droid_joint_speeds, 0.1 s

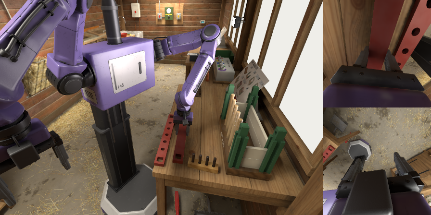R joints 158 -13 -48 115 48 -73 -38, 367 -459 328, 0 0 -100, 0 -100 0, 94. L joints 113 30 34 129 65 51 19, 332 145 37, 0 0 -100, -88 -48 0, 46. Torso joints 835. Base. Camera 710 -461 638, -55 64 -53, 76 65 -2

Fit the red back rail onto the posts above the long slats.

[0.00, 0.00, 0.00, 0.00, 0.00, 0.00, 0.00, 0.00, 0.21, 0.10, 0.05, 0.13, 0.18, 0.11, -0.15, 0.60, -0.001, 0.000, 0.000, 0.00]
